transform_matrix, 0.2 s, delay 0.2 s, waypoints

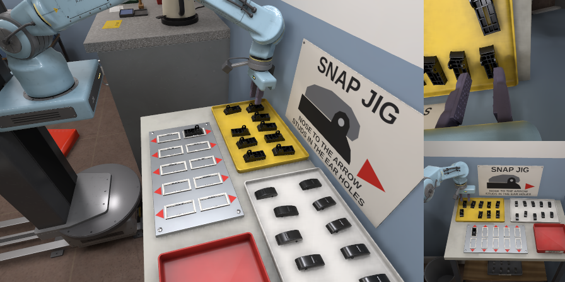R 695 -225 59, -8 0 -100, -2 100 0, 31. Camera 431 -810 442, 16 72 -68, 97 -23 -2
matrix: -0.996 -0.023 -0.081 0.695 -0.023 1.000 -0.002 -0.225 0.081 0.000 -0.997 0.059; gripper: 0.031

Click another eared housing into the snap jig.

matrix: -0.999 -0.037 0.028 0.697 -0.037 0.999 0.005 -0.221 -0.028 0.004 -1.000 0.054
